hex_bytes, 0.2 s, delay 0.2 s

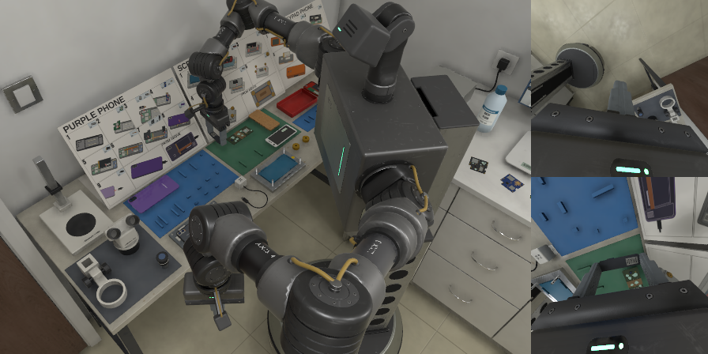R -166 1062 1123, 0 100 0, -63 0 77, 68. L -93 861 393, 0 100 0, -100 0 -4, 0. Base. Camera 1967, 0 75 66, 100 0 0

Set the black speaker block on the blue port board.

8E173D8077FD7FD4B0759800800800800800800FFF800800800
